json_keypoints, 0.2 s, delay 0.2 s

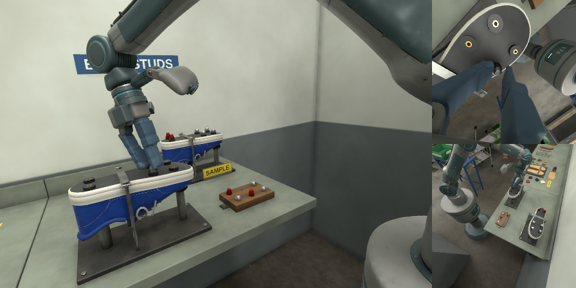R 538 223 199, -30 -11 -95, -87 -37 32, 20. Camera 88 420 353, 74 -63 -25, -66 -75 -7
{"arm": {"points": [574.3, 236.2, 312.7, 555.7, 230.0, 192.7, 520.7, 215.2, 205.5]}}

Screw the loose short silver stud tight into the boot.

{"arm": {"points": [554.3, 255.4, 310.2, 549.3, 236.4, 190.2, 539.4, 199.6, 203.1]}}
